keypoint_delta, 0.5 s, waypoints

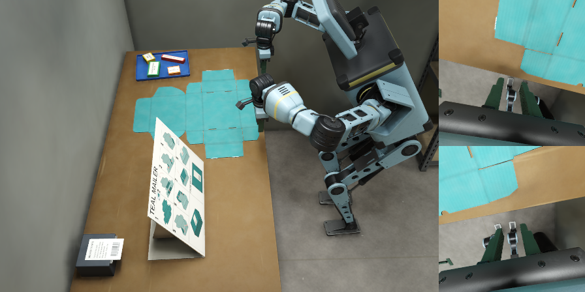R 158 1235 1621, 1 100 -1, -4 1 100, 32. L 118 1213 1222, 0 100 1, -4 -1 100, 31. Base. Camera 1323, -3 74 68, 100 4 0

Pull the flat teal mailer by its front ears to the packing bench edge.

R409542540497500532499500468 L470561499500499470498499532 B500500500
